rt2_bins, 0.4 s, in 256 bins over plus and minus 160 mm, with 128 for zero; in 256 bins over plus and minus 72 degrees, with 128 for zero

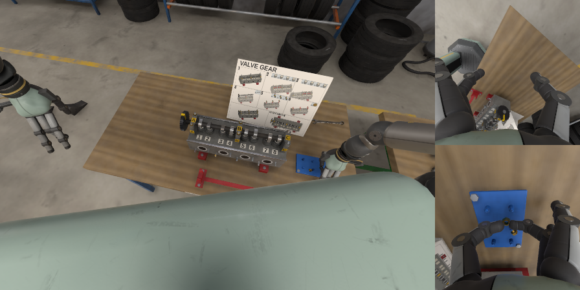R 299 -519 32, 0 1 -100, -95 30 1, 7, tips 0 -15 129, 23 80 144, 0 10 130, -23 82 143. L 490 451 315, 0 1 -100, 99 16 0, 83, tips 0 52 145, 23 -102 130, 0 -49 146, -23 -102 129. Base. Camera 116 -9 780, 44 -6 -90, -13 -99 0

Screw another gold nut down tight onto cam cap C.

0 136 147 170 128 128 152 255 128 129 128 128 128 128 128 128 128 128 126 129 128 128 128 128 128 128 85 128 128 128 128 128 128 128 128 128 128 128 128 128 128 128
